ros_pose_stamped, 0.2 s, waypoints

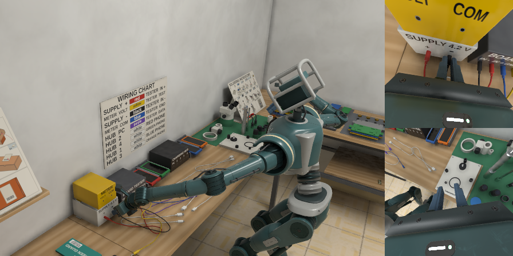R 292 -390 259, 54 39 -74, 59 -81 -1, 26. L 581 625 39, 73 -1 -69, -1 -100 0, 10. Base. Camera -374 1605 1087, 46 -78 -43, -85 -53 4
right_pose: {position: {x: 0.2922, y: -0.3899, z: 0.2589}, orientation: {x: -0.889, y: -0.287, z: -0.339, w: 0.112}}
right_gripper: {position: 0.0260}
left_pose: {position: {x: 0.5811, y: 0.6255, z: 0.0388}, orientation: {x: 0.919, y: -0.007, z: 0.395, w: 0.001}}
left_gripper: {position: 0.0096}
base: {forward: 0.0000, left: 0.0000, turn_left: 0.000}

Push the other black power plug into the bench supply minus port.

right_pose: {position: {x: 0.2918, y: -0.3901, z: 0.2589}, orientation: {x: -0.889, y: -0.287, z: -0.339, w: 0.112}}
left_pose: {position: {x: 0.5796, y: 0.6249, z: 0.0398}, orientation: {x: 0.920, y: -0.008, z: 0.393, w: 0.003}}
left_gripper: {position: 0.0196}
base: {forward: -0.0002, left: 0.0002, turn_left: 0.001}
